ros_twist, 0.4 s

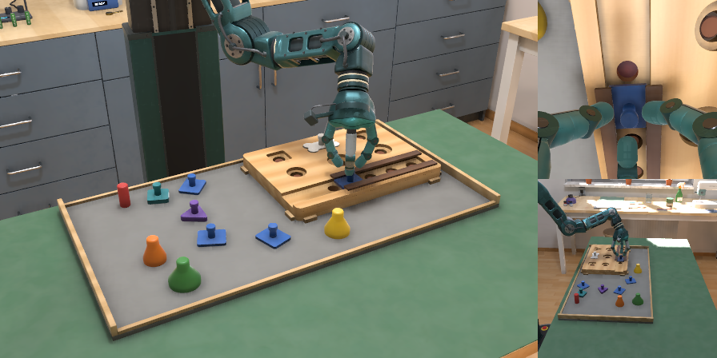R 492 232 84, 1 0 -100, -90 43 0, 29, tips 0 -23 152, 20 12 153, -19 11 152. Base. Camera 1495 -284 699, -82 28 -50, 33 94 -2

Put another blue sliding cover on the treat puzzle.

twist: {linear: {x: 0.041, y: -0.209, z: 0.005}, angular: {x: 0.00, y: 0.00, z: -0.60}}
gripper: {position: 0.030}
thumb: {thumb_x: 0.000, thumb_y: 0.000, thumb_z: 0.000}
index: {index_x: 0.000, index_y: 0.000, index_z: 0.000}
middle: {middle_x: 0.000, middle_y: 0.000, middle_z: 0.000}
cmd_vel: {linear: {x: 0.000, y: 0.000}, angular: {z: 0.000}}
